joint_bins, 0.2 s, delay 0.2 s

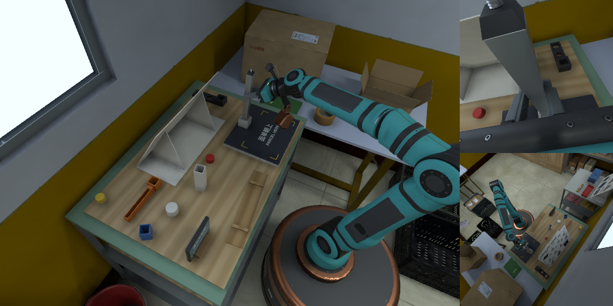R joints 36 -14 121 56 35 109, 601 -260 210, 84 -2 -55, -2 -100 0, 25. Base. Camera 297 618 959, 25 -58 -78, -90 -43 4

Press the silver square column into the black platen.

128 128 127 127 129 129 1 128 128 128
